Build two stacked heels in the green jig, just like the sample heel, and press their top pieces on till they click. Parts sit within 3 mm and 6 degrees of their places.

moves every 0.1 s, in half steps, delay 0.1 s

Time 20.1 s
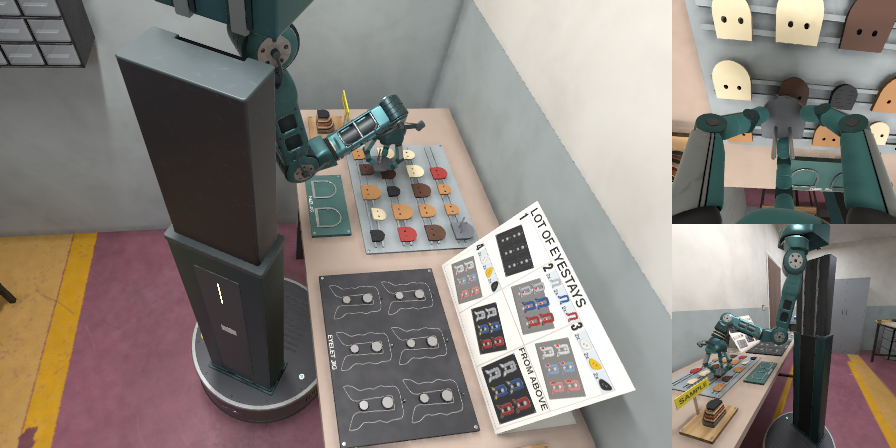C553 R552732484501600500471500404043t500471651i526515652m474515652e490695440

R401508450
R403510450
R405512452
R407514453
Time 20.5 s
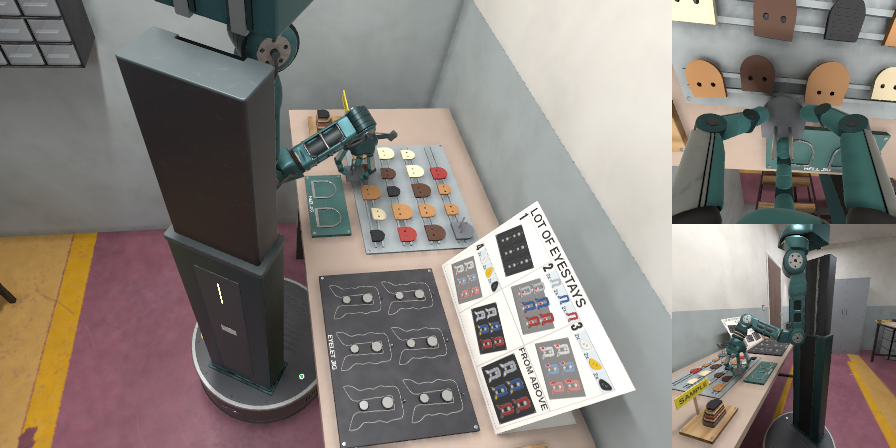C553 R532734474501600500471500404043t500471651i526515652m474515652e469695430

R413514457
R432512466
R456508479
R481506490
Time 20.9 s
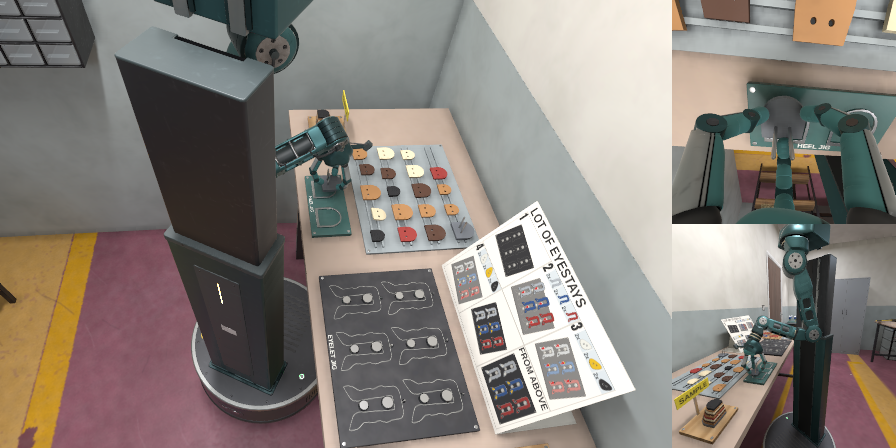C553 R517736466500600500471500404043t500471651i526515652m474515652e453691423

R496502498
hold
hold
hold
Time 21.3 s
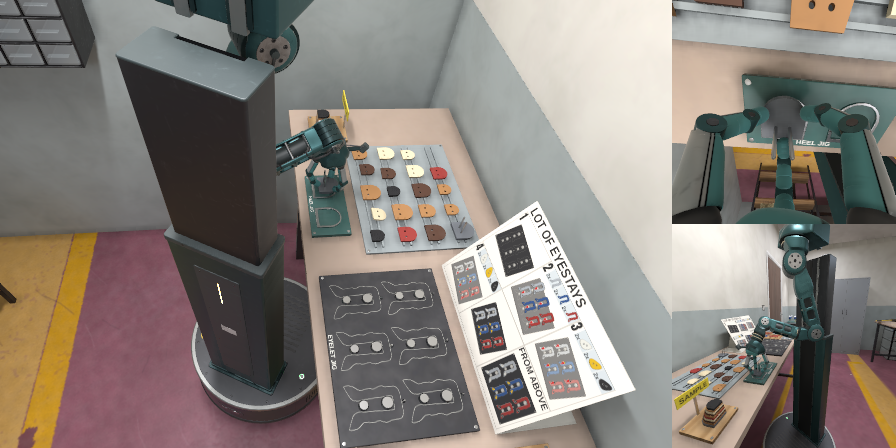C553 R517736466500600500471500404043t500471651i526515652m474515652e452691422

R500498500e502508500
Re504518500
Re506530503
Re508538503
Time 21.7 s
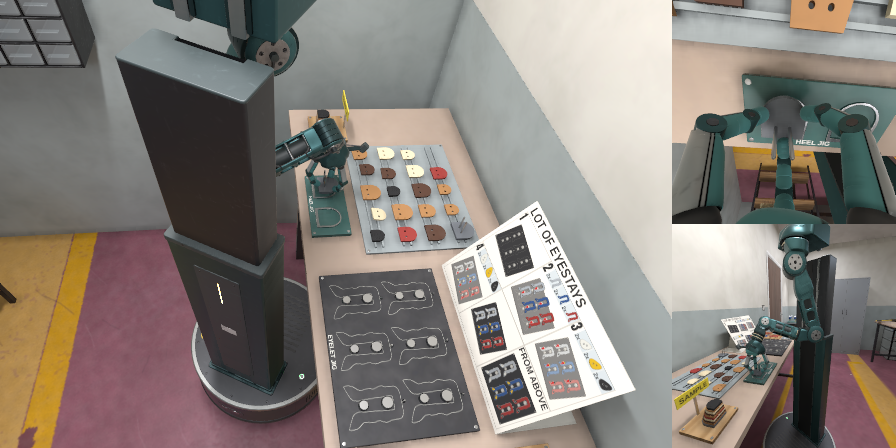C553 R517736466500600500471500404043t500471651i526515652m474515652e453694423

Re511542505
Re513542506
Re511538505
R498502500e509530505
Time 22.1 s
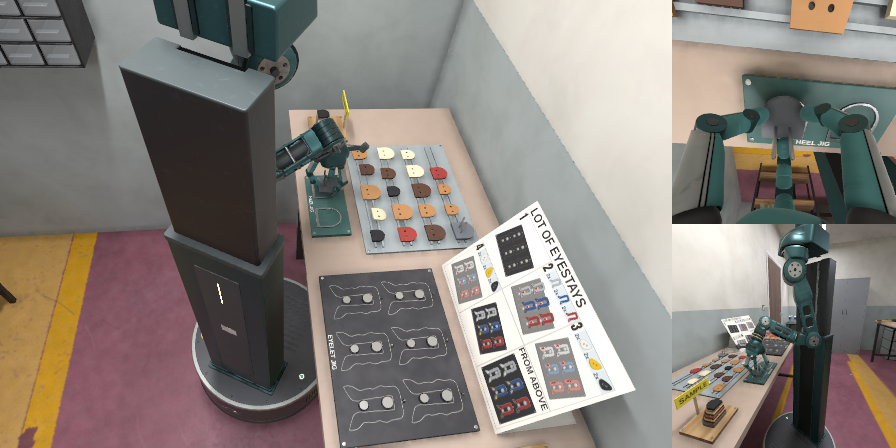C553 R517736466500600500471500404043t500471651i526515652m474515652e455702424

Re508520503
hold
hold
hold
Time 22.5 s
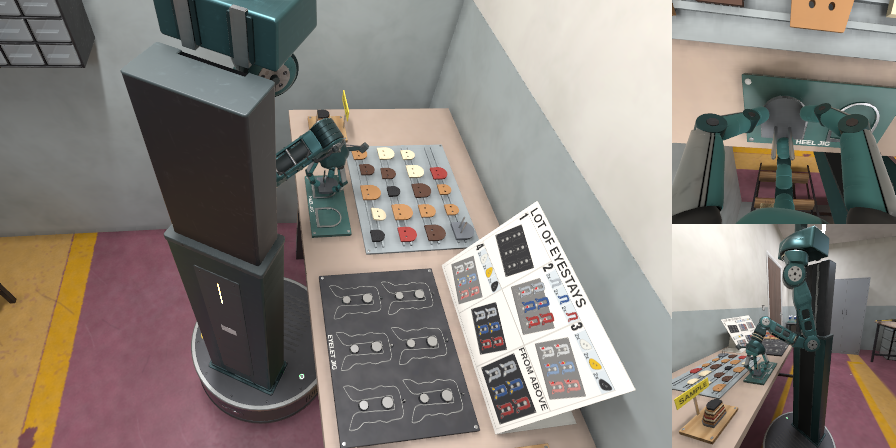C553 R517736466500600500471500404043t500471651i526515652m474515652e456705424

hold
R494502497
R489502495
hold
R496500498
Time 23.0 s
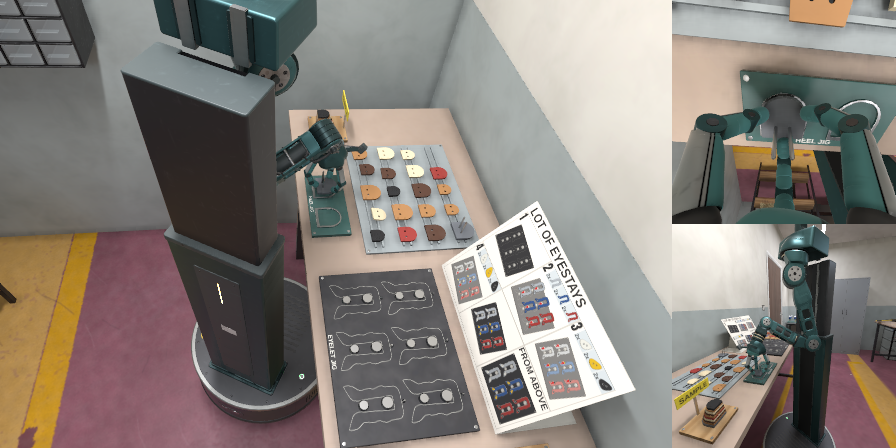C553 R515737465500600500471500404043t500471651i526515652m474515652e454704423

hold
hold
R498502500500502500500
R498504500
R498504500500502500500
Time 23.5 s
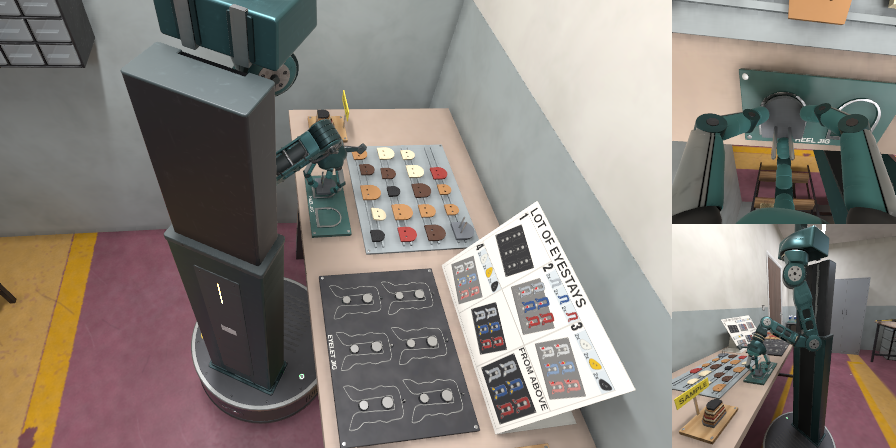C553 R515737465500600500470500405043t500471651i526515652m474515652e454704423

hold
hold
hold
R500498498
R502498498 B500500503
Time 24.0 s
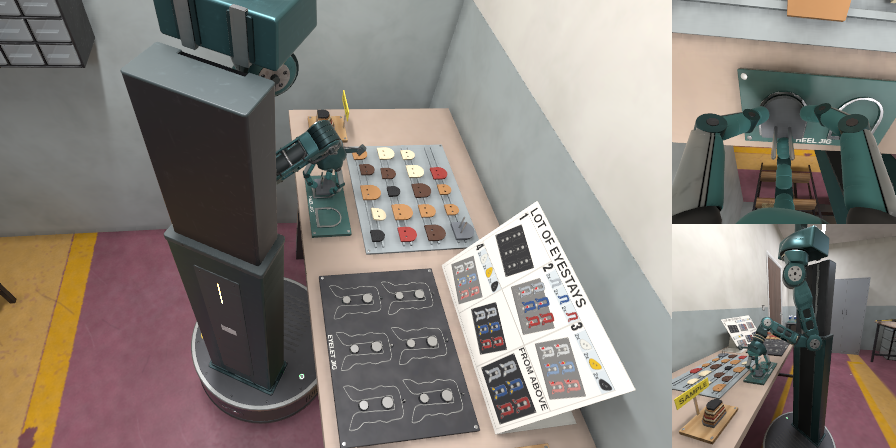C553 R515737465500600500469500405043t500471651i526515652m474515652e454704423

R502500498500502500500 B499500507
R504500498 B499500511
R504500498500502500500 B499500515
R506500499500504500500 B499500518
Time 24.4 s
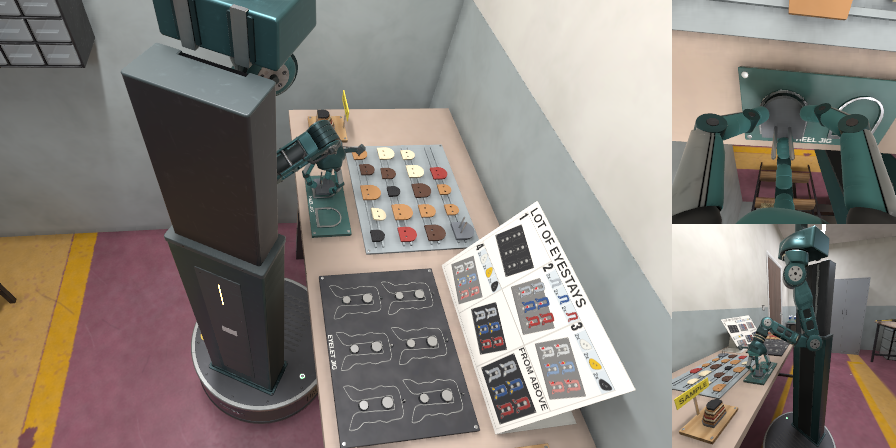C553 R514737465500600500471500404043t500471651i526515652m474515652e454704423

R508500497500506500500 B498500520
R513500493500506500500 B498500521
R513500492500506500500 B498500522
R515500492500508500500 B498500523
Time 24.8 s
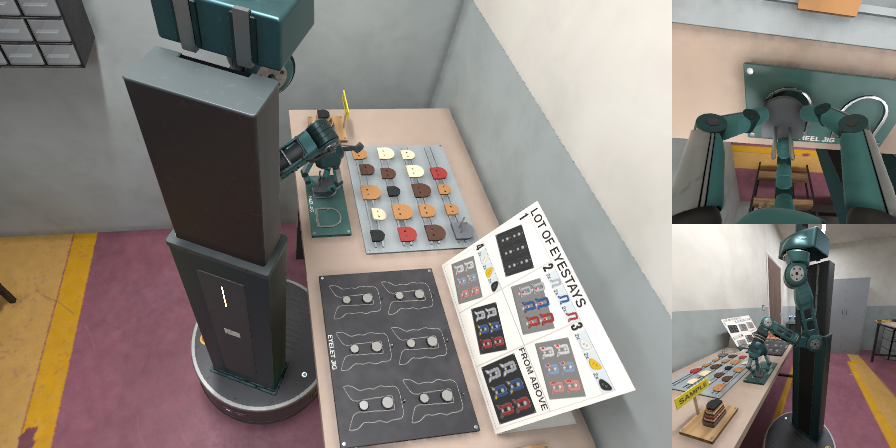C553 R513737466500600500473500404043t500471651i526515652m474515652e454705423

R515498492500508500500 B498500524
R515498492500508500500 B498500523
R515500490500508500500 B498500521
R515500490500508500500 B498500519
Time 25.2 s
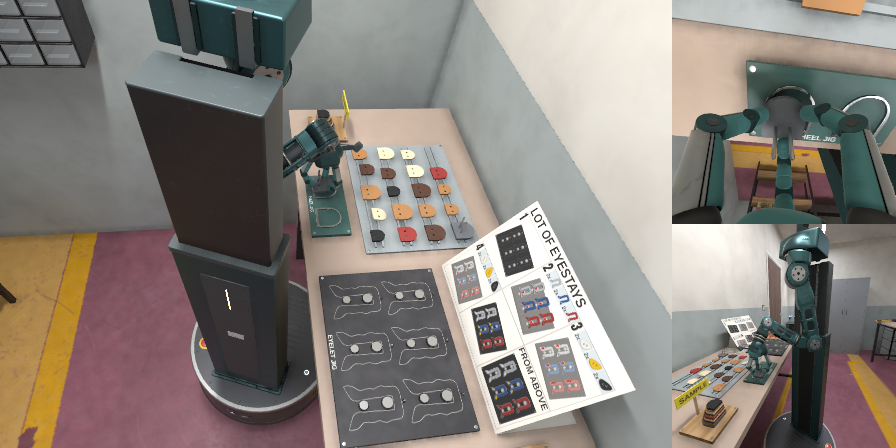C553 R513737467500600500473500404043t500471651i526515652m474515652e453705423

R515500490500508500500 B499500518
R513500492500508500500 B499500515
R513500493500506500500 B499500511
R511500493500506498500 B499500507
